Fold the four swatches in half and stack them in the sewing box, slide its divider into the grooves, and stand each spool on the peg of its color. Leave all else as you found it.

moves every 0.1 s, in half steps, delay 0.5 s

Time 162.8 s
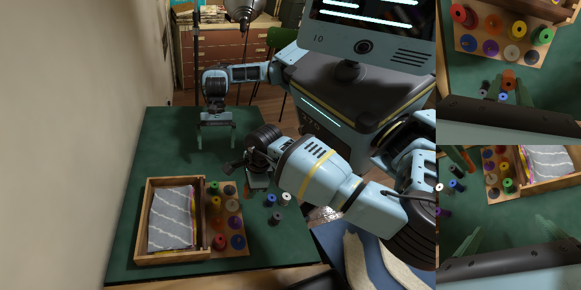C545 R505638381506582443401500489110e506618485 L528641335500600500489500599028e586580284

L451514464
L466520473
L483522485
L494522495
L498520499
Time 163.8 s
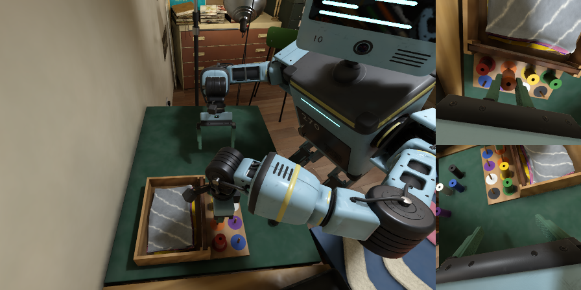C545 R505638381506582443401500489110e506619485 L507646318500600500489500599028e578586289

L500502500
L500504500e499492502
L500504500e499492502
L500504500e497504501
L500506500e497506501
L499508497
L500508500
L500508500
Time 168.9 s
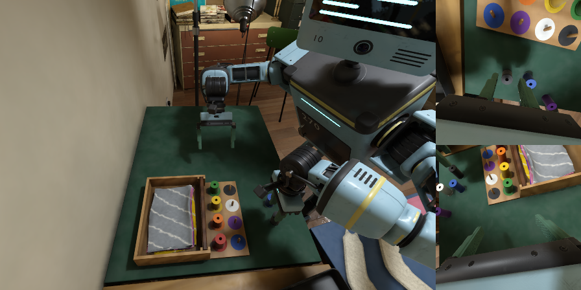C545 R505638381506582443401500489110e506619485 L550646323499600500489500599043e606582270

hold
hold
L500498500500500500460
L500500500500500500460
L500500500500500500463
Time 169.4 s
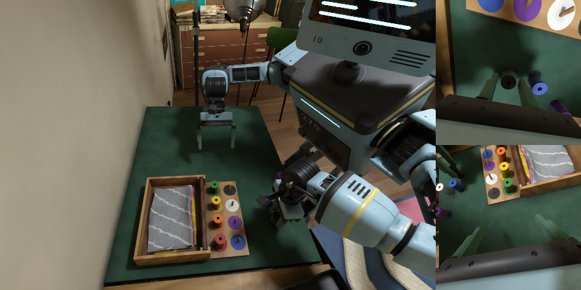C545 R505638381506582443401500489110e506619485 L553657323500600500489500599043e607588269

hold
hold
hold
L500488500
L500474500
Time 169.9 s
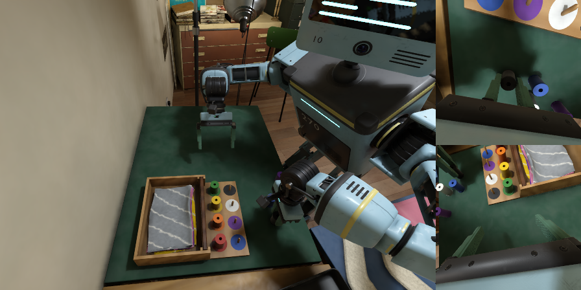C545 R505638381506582443401500489110e506619485 L553657323500600500489500599029e607588269

L500460500
L499454502
L490450507e491468509
L480452515
L463462527
L449476538
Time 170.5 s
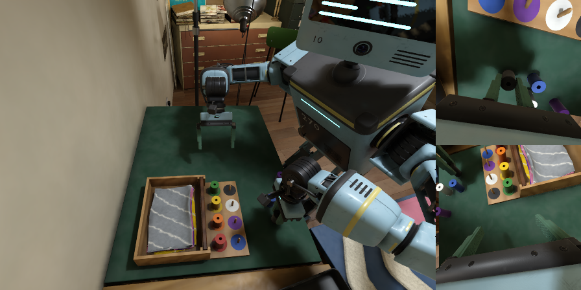C545 R505638381506582443401500489110e506619485 L553654323500600500489500599029e607587269

L443486542
L445496543
L446500541
L444500540e445496543
L443500542e448492544
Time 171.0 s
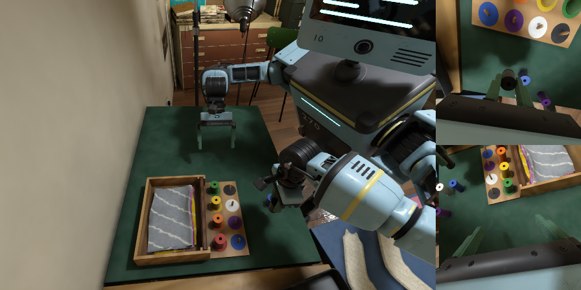C545 R505638381506582443401500489110e506618485 L546641328500600500489500599029e600580274

L443500542
L442504543
L443510542
L455518534
L469522523
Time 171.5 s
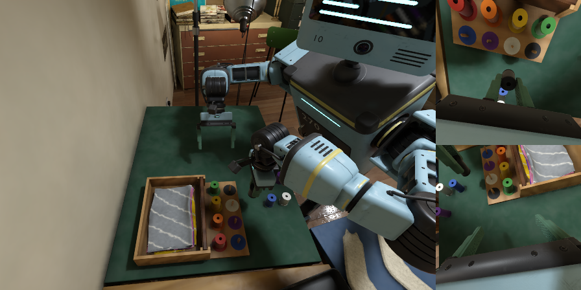C545 R505638380506582443401500489110e506618485 L532641338500600500489500599029e587580282

L484526510
L495524502
L500516500
hold
hold
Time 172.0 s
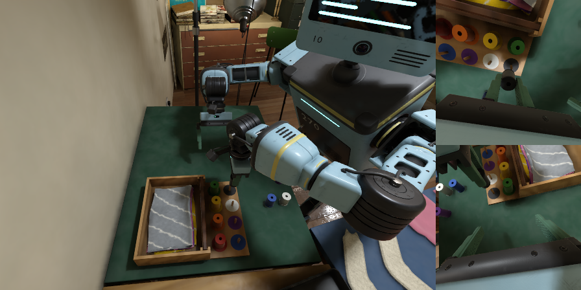C545 R505638381506582443401500489110e506619485 L518644349500600500489500599029e574581295

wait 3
L500502500
L500506500
L500508500
L499506502
L499506502
L500506500
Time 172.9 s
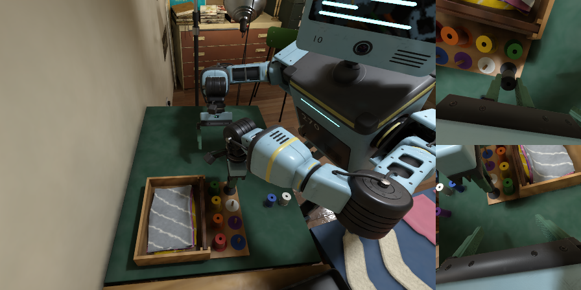C545 R505638381506582443401500489110e506619485 L517648350500600500489500599029e573584297

L501508498
L500506500
L500504500
hold
hold
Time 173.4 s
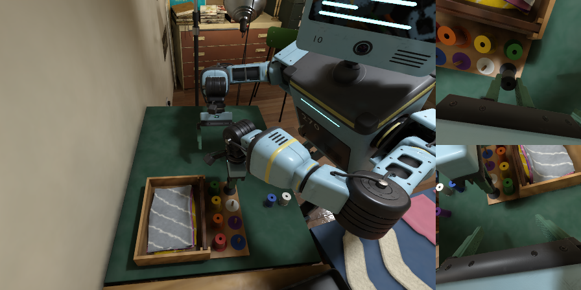C545 R505638381506582443401500489110e506619485 L517650350500600500489500599029e572585297

hold
L500506500
L500514500
L500518500e500502500
L500516500
L499510502
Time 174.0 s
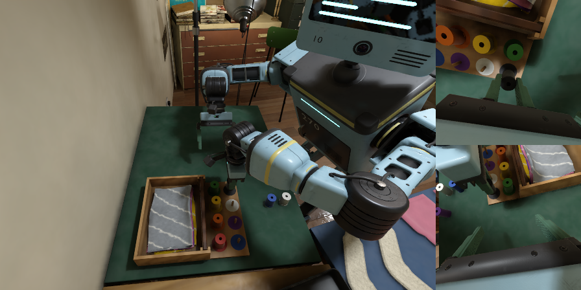C545 R505638381506582443401500489110e506619485 L517651350500600500489500599029e572586297

L500510500
L500508500
L500506500
hold
hold
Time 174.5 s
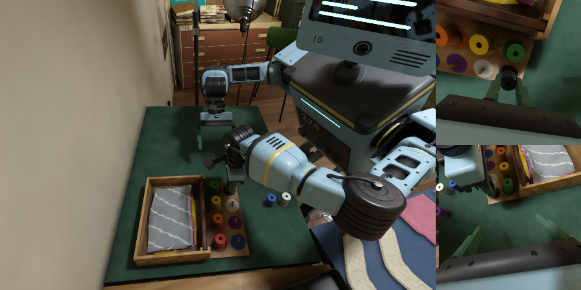C545 R505638381506582443401500489110e506619485 L517655350500600500489500599029e572587297

L500502500500500500514
L500500500500500500515
L500496500
L500490500
L500482500
L501472498
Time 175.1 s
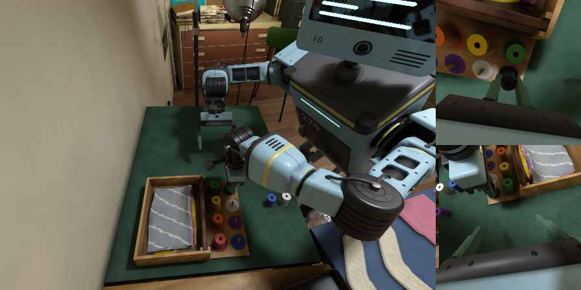C545 R505638381506582443401500489110e506619485 L517655350500600500489500599029e572588297

L501462498
L505456498
L528458493
L552466484e533472467
L563478479
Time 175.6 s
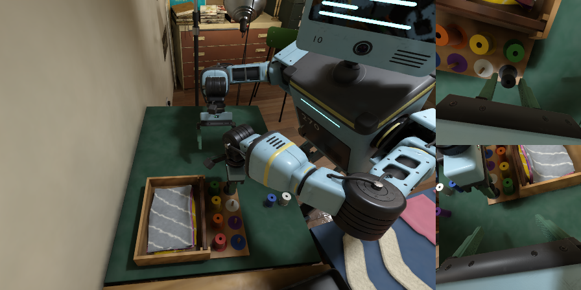C545 R505638381506582443401500489110e506619485 L517652350500600500489500599044e572586297

L567492479
L567502479
L567506479
L565510480
L565514480
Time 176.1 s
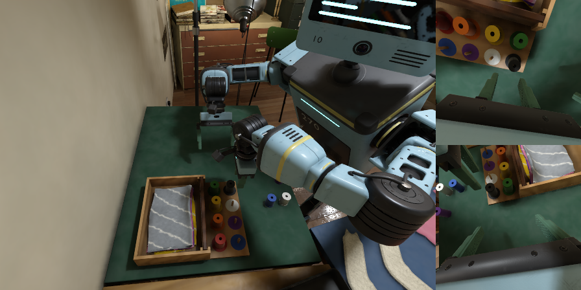C545 R505638381506582443401500489110e506619485 L525643347499600500489500599044e576581293

L559526482e538508471
L552538484e530510479
L531546490
L511548496
L500540500
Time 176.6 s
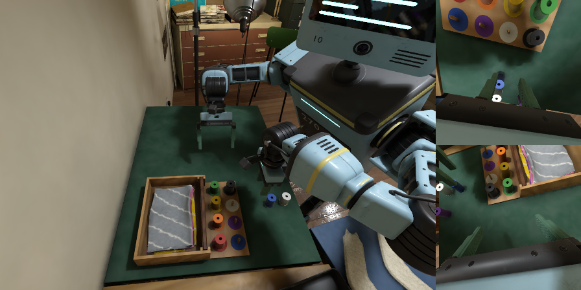C545 R505638381506582443401500489110e506619485 L542644342499600500489500599044e588580282

L499532502
L500518500
hold
hold
L500498500500500500460
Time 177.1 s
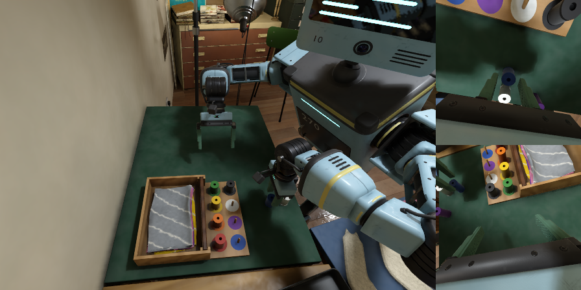C545 R505638381506582443401500489110e506619485 L551654339500600500489500599044e594584276

L500498500500500500460
L500500500500500500463
hold
hold
hold
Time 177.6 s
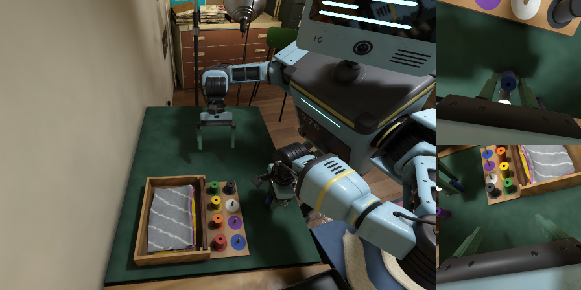C545 R505638381506582443401500489110e506619485 L551658339500600500489500599043e594587276

L500488500
L500474500
L500460500
L498454499
L493450492
L484452482
L470462464e512480497
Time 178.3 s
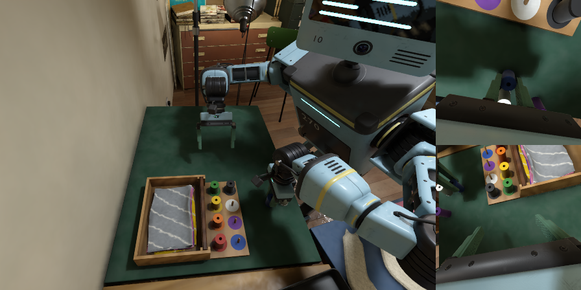C545 R505638381506582443401500489110e506619485 L551656339500600500489500599029e594586276

L459474452e510486498
L454488447e509496495
L456496448
L457500446
L455500446
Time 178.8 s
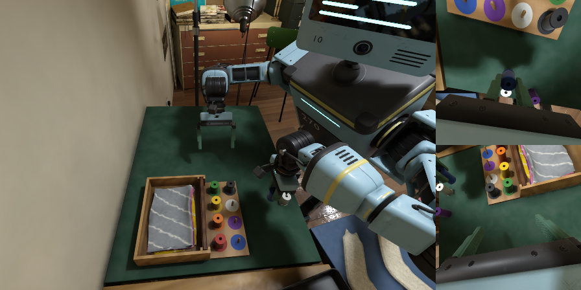C545 R505638381506582443401500489110e506619485 L549643336500600500489500599029e597580276

L455500446
L454500447
L452504447e485502508
L452508447
L463516456
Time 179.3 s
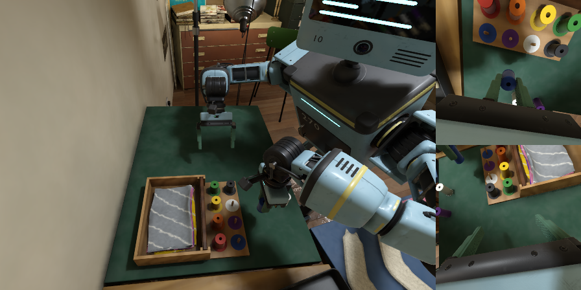C545 R505638381506582443401500489110e506619485 L537641322500600500489500599029e598581275

L476524471
L487526485
L495524496
L500514500
hold
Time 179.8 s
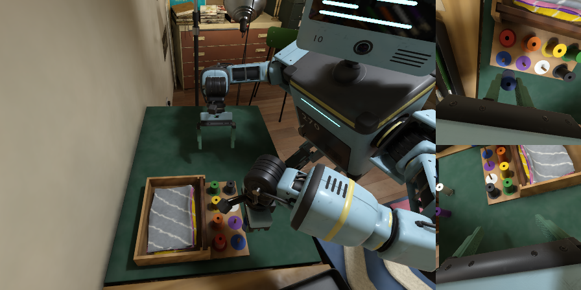C545 R505638381506582443401500489110e506619485 L525642307500600500489500599029e595583276

L500500500
hold
hold
L499502502
hold
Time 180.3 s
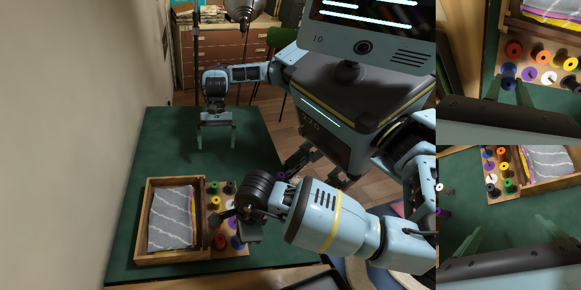C545 R505638381506582443401500489110e506619485 L522648304500600500489500599029e594586276

L500504500
L500504500
L500506500
L500506500
L500506500
L500506500
L500508500
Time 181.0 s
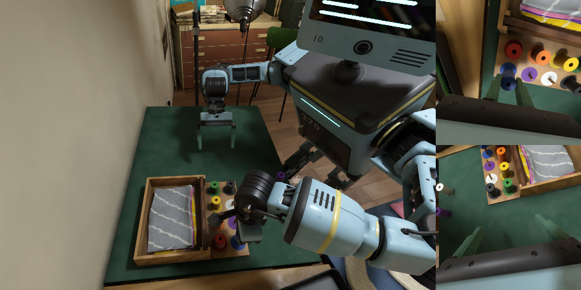C545 R505638381506582443401500489110e506619485 L522648305500600500489500599029e594586277

L500506500
L500504500
hold
hold
hold
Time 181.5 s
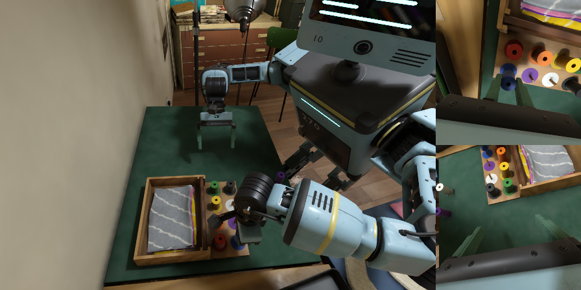C545 R505638381506582443401500489110e506619485 L522650305500600500489500599029e594587276

L500506500
L500514500
L500518500
L500516500
L500512500
L500508500
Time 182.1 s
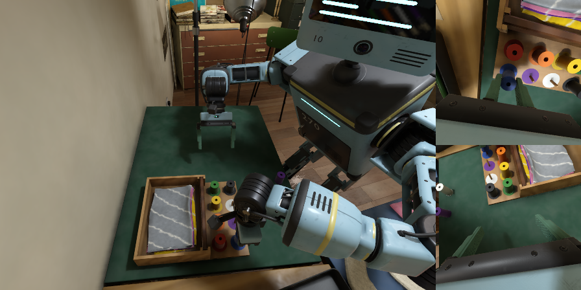C545 R505638381506582443401500489110e506619485 L522651305500600500489500599029e594587276

L500506500
L500506500
hold
hold
L500500500500500500514
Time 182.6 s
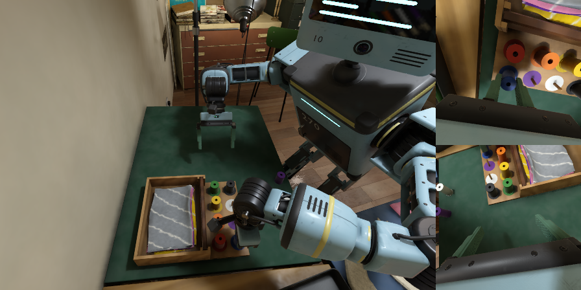C545 R505638381506582443401500489110e506619485 L522655305500600500489500599029e593589276

L500500500500500500509
hold
hold
L500498500500500500506
L500494500
L500490500e496488503
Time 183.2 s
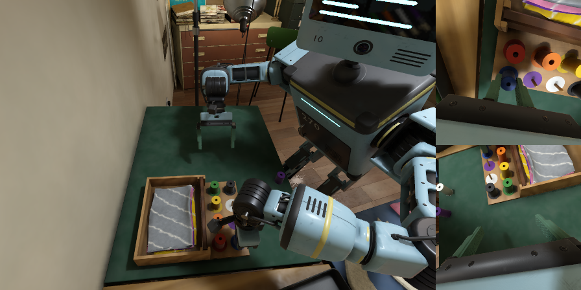C545 R505638381506582443401500489110e506619485 L522656305500600500489500599034e593590276

L500484500
L500476500
L500468500
L503462504
L516460514
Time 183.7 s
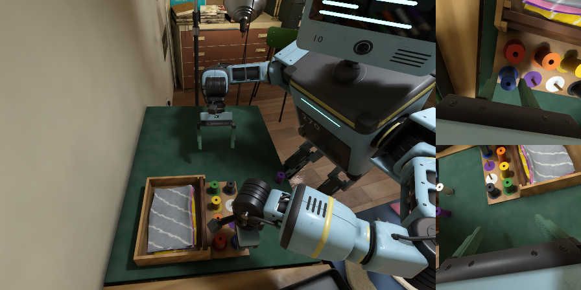C545 R505638381506582443401500489110e506618485 L522655305500600500489500599044e593589277

L530462525
L545474536
L552486544e522482491
L554496545
L554500545
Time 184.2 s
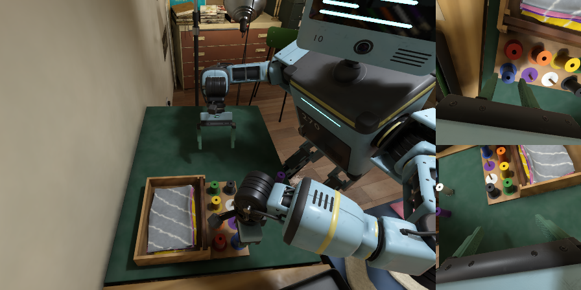C545 R505638381506582443401500489110e506618485 L523647305500600500489500599044e595585276

L553502547
L553502547
L556502546
L556504546e508494497
L554506545e501492503
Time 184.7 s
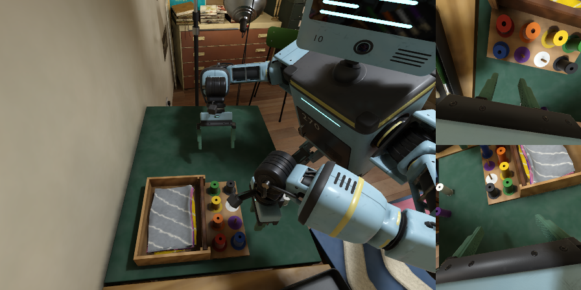C545 R505638381506582443401500489110e506618485 L534642315500600500489500599044e599581274

L552506544e498492504
L552510544
L550516543
L542528537
L531540528
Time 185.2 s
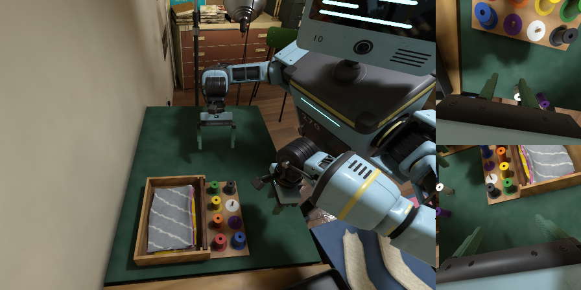C545 R505638381506582443401500489110e506619485 L549643327499600500489500599044e602581272

L517544515
L506544505
L500536500
L500528500
L500514500
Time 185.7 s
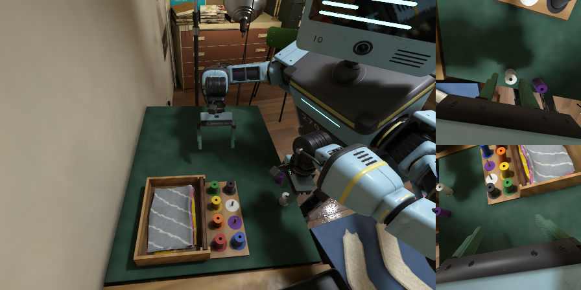C545 R505638381506582443401500489110e506619485 L562647339500600500489500599044e601581273

L500504500
hold
L500500500500500500460
L500500500500500500460
L500500500500500500460
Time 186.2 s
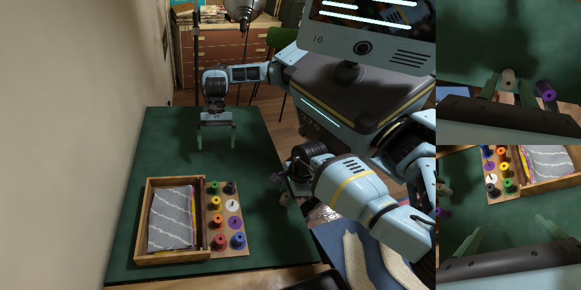C545 R505638381506582443401500489110e506619485 L564657341500600500489500599044e599587273

L500500500500500500470
hold
hold
hold
hold
L500488500e502488501
